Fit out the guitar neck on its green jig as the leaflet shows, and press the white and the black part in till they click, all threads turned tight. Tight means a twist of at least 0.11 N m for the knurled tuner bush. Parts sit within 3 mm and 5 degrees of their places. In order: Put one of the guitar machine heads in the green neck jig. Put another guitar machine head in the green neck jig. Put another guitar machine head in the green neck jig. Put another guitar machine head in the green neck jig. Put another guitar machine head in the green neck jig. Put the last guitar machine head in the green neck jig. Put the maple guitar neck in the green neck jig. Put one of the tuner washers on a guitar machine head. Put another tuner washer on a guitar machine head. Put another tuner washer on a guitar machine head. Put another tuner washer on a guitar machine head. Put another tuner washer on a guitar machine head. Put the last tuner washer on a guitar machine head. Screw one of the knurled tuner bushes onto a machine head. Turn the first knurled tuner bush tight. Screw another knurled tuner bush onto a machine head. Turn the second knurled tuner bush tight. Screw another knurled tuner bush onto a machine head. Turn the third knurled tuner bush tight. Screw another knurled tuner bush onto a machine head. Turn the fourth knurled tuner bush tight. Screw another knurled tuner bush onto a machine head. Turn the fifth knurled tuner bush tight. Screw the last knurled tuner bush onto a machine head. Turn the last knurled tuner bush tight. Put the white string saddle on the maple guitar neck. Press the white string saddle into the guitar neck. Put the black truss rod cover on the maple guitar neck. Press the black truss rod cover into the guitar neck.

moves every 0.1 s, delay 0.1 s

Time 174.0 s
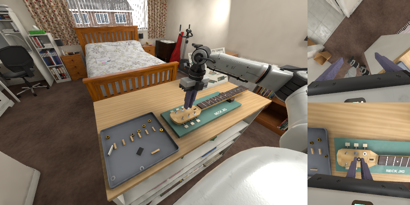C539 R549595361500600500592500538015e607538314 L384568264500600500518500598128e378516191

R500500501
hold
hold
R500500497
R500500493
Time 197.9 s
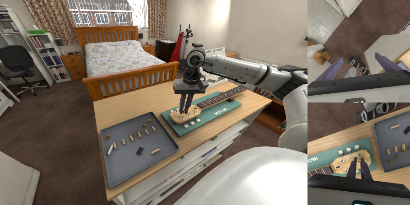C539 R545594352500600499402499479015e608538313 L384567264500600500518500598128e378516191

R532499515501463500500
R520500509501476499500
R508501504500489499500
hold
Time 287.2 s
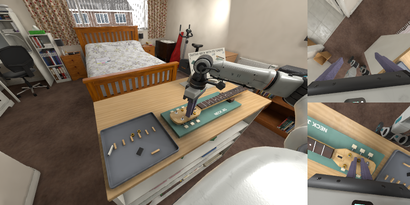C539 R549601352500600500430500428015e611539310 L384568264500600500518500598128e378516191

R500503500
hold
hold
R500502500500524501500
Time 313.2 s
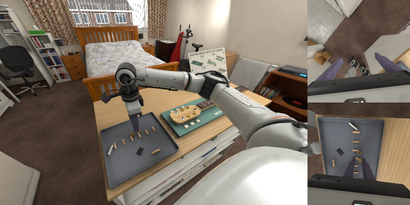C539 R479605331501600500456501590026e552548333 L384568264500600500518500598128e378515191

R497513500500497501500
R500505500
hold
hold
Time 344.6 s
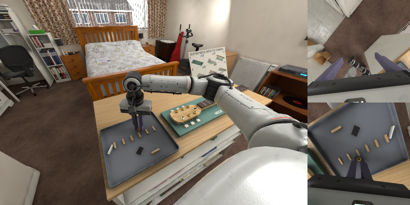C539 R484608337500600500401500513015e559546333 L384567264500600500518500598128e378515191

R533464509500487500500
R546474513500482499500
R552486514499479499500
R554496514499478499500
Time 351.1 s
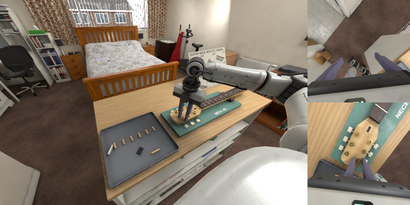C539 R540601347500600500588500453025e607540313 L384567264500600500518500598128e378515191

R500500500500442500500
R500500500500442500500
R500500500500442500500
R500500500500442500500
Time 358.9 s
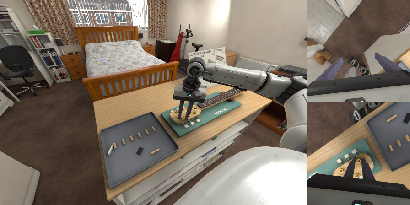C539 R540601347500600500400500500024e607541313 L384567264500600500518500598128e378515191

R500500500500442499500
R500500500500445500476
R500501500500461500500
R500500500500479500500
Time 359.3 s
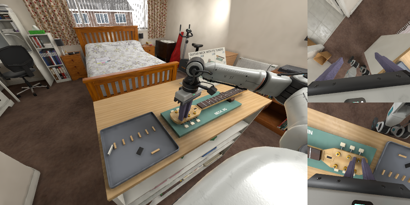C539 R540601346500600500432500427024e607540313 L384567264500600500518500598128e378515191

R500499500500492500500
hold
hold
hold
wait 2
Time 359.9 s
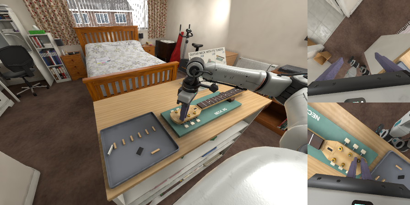C539 R540601347500600500440500420015e607540313 L384567264500600500518500598128e378515191

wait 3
R500499500500524500500
R500499500500549500500
R500499500500557500500
R500499500500558500500
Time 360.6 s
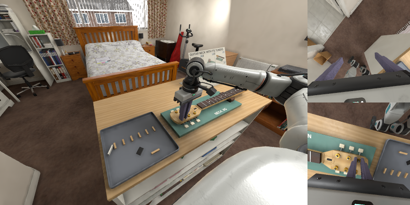C539 R540601347500600500406500465015e607541313 L384567264500600500518500598128e378515191

R500499500500558500500
R500499500500558500500
R500499500500558500500
R500499500500559500500
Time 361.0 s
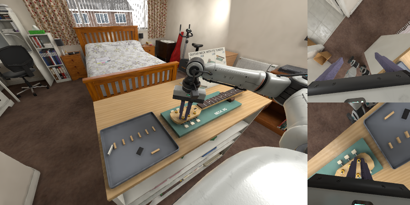C539 R540602346500600500413500549015e607541313 L384567264500600500518500598128e378515191

R500499500500559500500e501497500
R500499500500558500500
R500499500500558500500
R500499500500558500500
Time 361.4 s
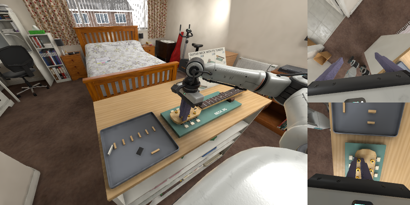C539 R540602347500600500483500598015e607541313 L384567264500600500518500598128e378515191

R500499500500558500500
R500499500501558500500
R500499500501558500500
R500499500500559500500
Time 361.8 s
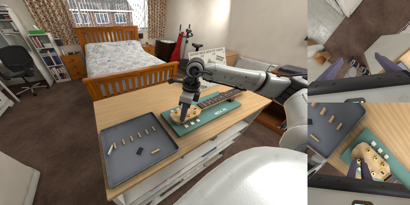C539 R540602347500600500564500577015e607541313 L384567264500600500518500598128e378515191

R500499500500559500500
R500499500500558500500e500496501
R500499500500558500500
R500499500500558500500
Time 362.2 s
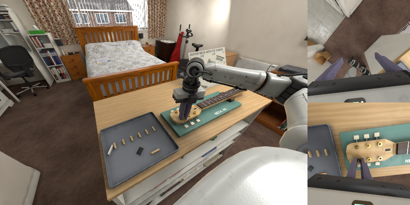C539 R540602347500600500600500499015e607540313 L384567264500600500518500598128e378515191

R500499500500558500500
R500499500500558500500
R500499500500559500500
R500499500500559500500
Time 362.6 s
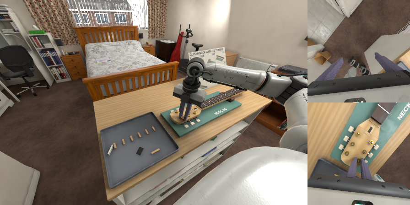C539 R540602347500600500563500422015e607541313 L384567264500600500518500598128e378515191

R500499500500558500500
R500499500500555500510
R500499500500539500509
hold
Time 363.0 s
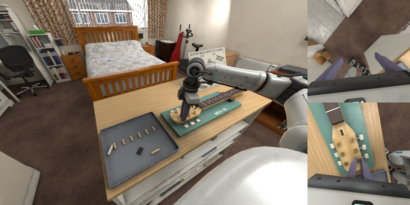C539 R540602347500600500492500400015e607541313 L384567264500600500518500598128e378515191

R500499500500483500500
R500499500500456500500e501497500
R500500499500443500500
R500500500500441500500
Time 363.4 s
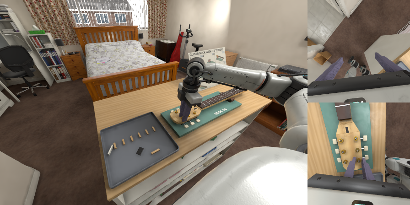C539 R540601347500600500542500409024e607541313 L384567264500600500518500598128e378515191

R500500500500441500500
R500500500500441500500
R500500500500441500500
R500500500500441500500
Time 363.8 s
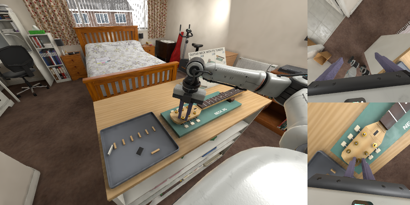C539 R540601347500600500597500476024e607541313 L384567264500600500518500598128e378515191

R500500500500441500500
R500500500501441500500e501497500
R500500500501441500500
R500500500500441500500
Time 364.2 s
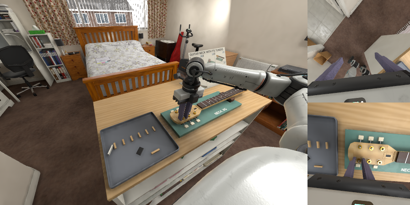C539 R540601347500600501580500560024e607540313 L384567264500600500518500598128e378515191

R501501500499441500500
R500500500500441500500
R500500500500441500500
R500500500500441500500
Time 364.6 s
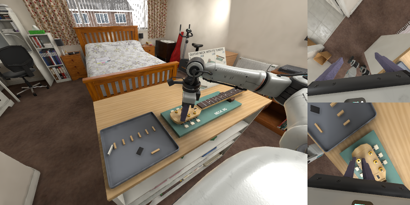C539 R540601347500600500504500600024e607541313 L384567264500600500518500598128e378515191

R500500500500441500500
R500500500500441500500
R500500500500441500500e501497500
R500500500500441500500
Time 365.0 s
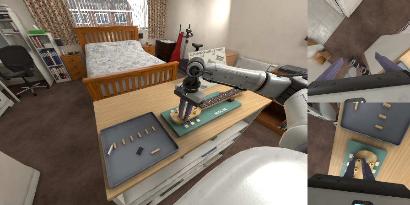C539 R540602347500600500425500566024e607541313 L384567264500600500518500598128e378515191

R500499500500441500500
R500500500500444500476
R500500500500461500500
R500500500500479500500
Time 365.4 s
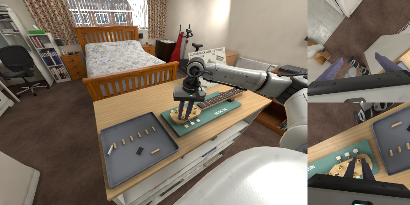C539 R540601347500600500400500495018e607541313 L384567264500600500518500598128e378515191

hold
R500500500500498499500
hold
R500500500500500500500
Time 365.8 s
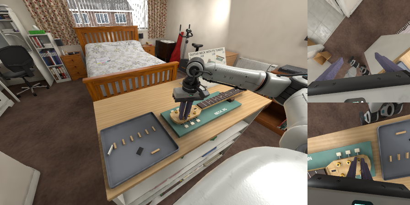C539 R540601347500600500401500487014e607541314 L384567264500600500518500598128e378515191

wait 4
R500501500
hold
hold
R500501500500520500500
R500501500500541500500
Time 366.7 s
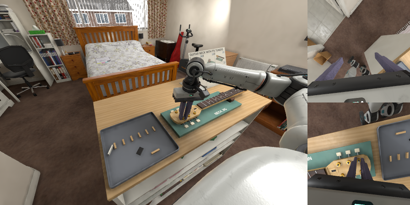C539 R540602347500600500400500491014e607541313 L384567264500600500518500598128e378515191

R500501500500548500500
R500501500500548500500
R500501500500548500500
R500501500500549500500e501498500
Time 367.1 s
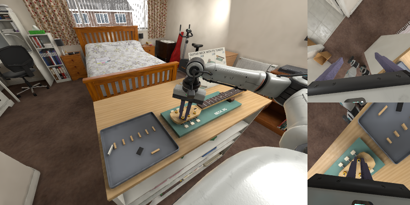C539 R540602347500600500419500559014e607541313 L384567264500600500518500598128e378515191

R500501500500549500500
R500501500500548500500
R500501500500548500500
R500501500500549500500
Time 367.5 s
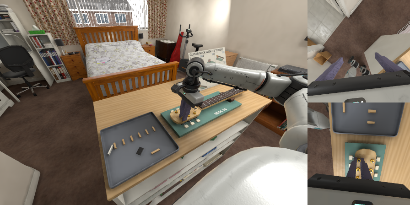C539 R540602347500600500479500598014e607541313 L384567264500600500518500598128e378515191

R500501500500549500500
R500501500500548500500
R500501500500549500500
R500501500500547500500e501498500
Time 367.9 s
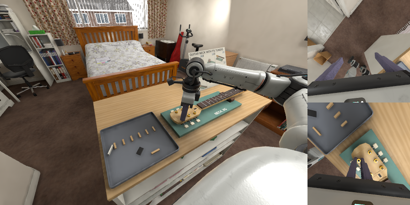C539 R540602347500600500549500587015e607541314 L384567264500600500518500598128e378515191

R500501500500536501500
R500500500500523501500
R500500500500518500500
R500500500500517500500
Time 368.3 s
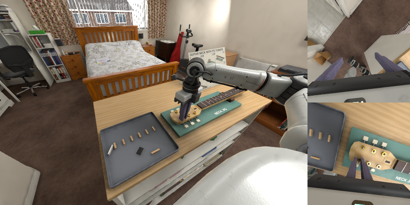C539 R540602346500600500584500555015e607541313 L384567264500600500518500598128e378515191

R500500500500516500500
R500500500500518500500
R500500500500494500500
hold
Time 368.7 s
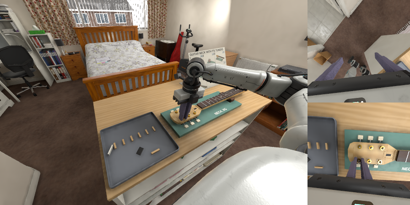C539 R540602346500600500593500536015e607541313 L384567264500600500518500598128e378515191

hold
hold
hold
R500500500500517500500
R500500500500535500500
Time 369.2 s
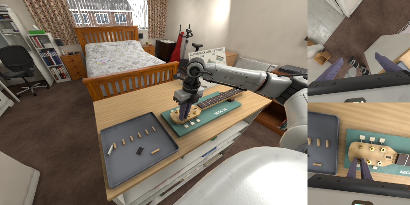C539 R540602346500600500590500543014e607541313 L384567264500600500518500598128e378515191

R500500501500543500500
R500500501500543500500
R500500500500543500500
R500500500500540500500
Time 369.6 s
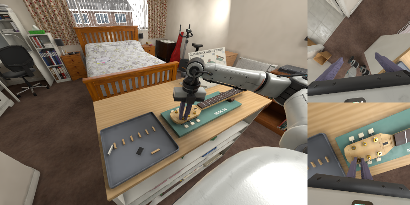C539 R540602347500600500598500483015e607541313 L384567264500600500518500598128e378515191

R500500500500525500500
hold
R500500500500502500500
hold
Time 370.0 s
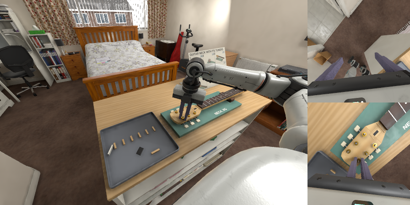C539 R540602347500600500589500454015e607541313 L384567264500600500518500598128e378515191

R500500500500501500511
hold
hold
hold
R500499500
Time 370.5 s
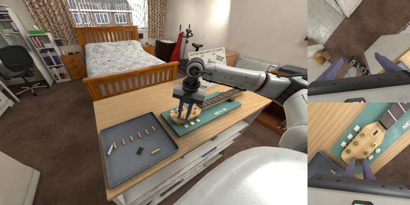C539 R540602347500600500589500454026e607541313 L384567264500600500518500598128e378515191

R500492500
R499485499
R492483497500499500500
R483485493499498500500
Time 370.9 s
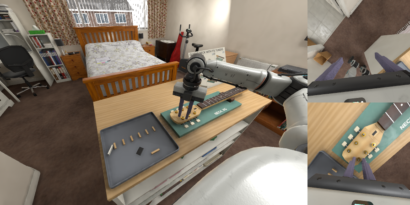C539 R539596346500600500589500454026e606541314 L384567264500600500518500598128e378515191

R469491487499496500500e479499517
R457497482500495500500
R451500479500494500500
R449501478500494500496
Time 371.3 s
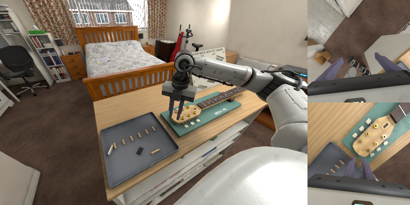C539 R522594339500600500592500460026e593542323 L384567264500600500518500598128e378515191

R449500478500494500500
R449500478500494500500
R449500478500494501500e450501514
R448500478500494501500e451497511
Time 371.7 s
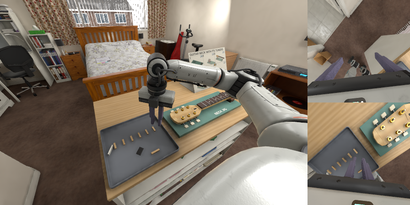C539 R499595330501600500595499469022e572544332 L384568264500600500518500598128e378515191

R448500478500494501500e450491508
R449500478500494500500e449490504 Le500501500
R449499478500494501500e447493499
R449503478500494501500e448498495
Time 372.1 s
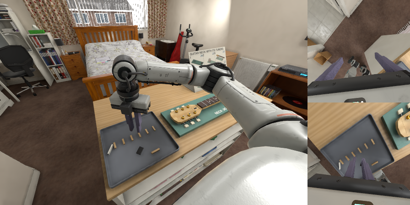C539 R476594320501600500598499478022e549540334 L384567264500600500518500598128e378515191

R451513479500495501500e452504492
R454522481500495501500
R467528486500496501500
R481528492500498501500
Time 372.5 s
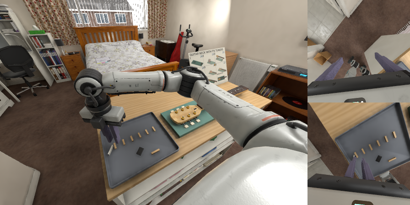C539 R458602312501600500599499485022e530543330 L384568264500600500518500598128e378515191

R492518497500499501500
R498508499
hold
hold
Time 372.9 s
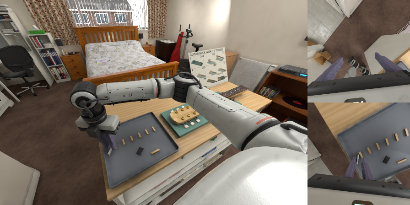C539 R455607311500600500599500486022e528545329 L384567264500600500518500598128e378515191

R500500501
hold
R500501500
R500503500
R500506499500501500500
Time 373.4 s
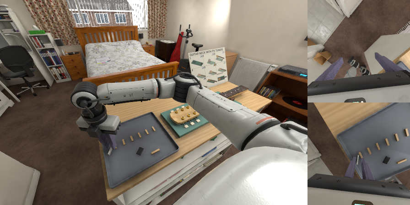C539 R455608311500600500599500486022e528546329 L384567264500600500518500598128e378515191

R500509499
R499509499
R499506498
R500502497
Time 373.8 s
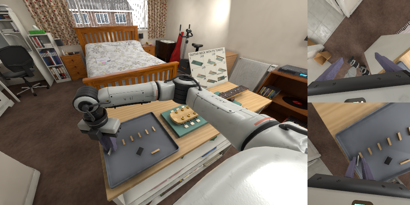C539 R455611311500600500599500485022e528547329 L384568264500600500518500598128e378515191

hold
R500500499500500500478
R500500500
R500501500
hold
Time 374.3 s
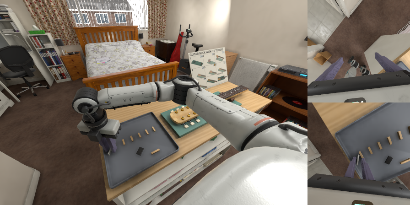C539 R455612310500600500599500485022e528547329 L384568264500600500518500598128e378515191

hold
hold
hold
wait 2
R500493500
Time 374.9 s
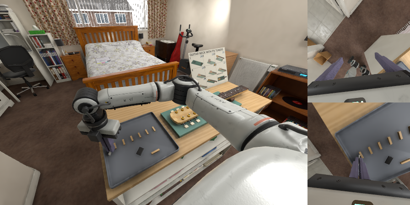C539 R455612310500600500599500485004e528548329 L384568264500600500518500598128e378515191

R501483501
R504470502
R509462504500499500500
R522465512500496500500
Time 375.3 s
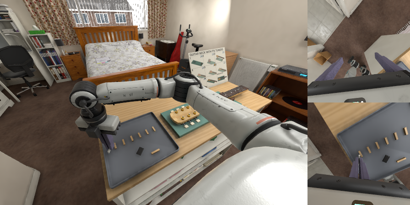C539 R456602311500600500599500485004e529542330 L384568264500600500518500598128e378515191

R536475519499494500500
R545487524499493500500
R548496526500492499500
R549500526500492499500
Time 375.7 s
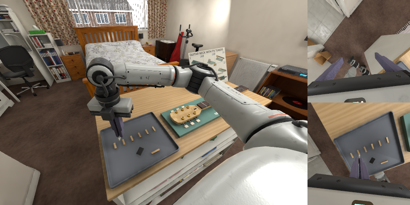C539 R472593319499600500600501494004e548539334 L384567264500600500518500598128e378515191

R549501526500492499500
R549501526500492499500
R549501526500492499500
R549500526500492499500
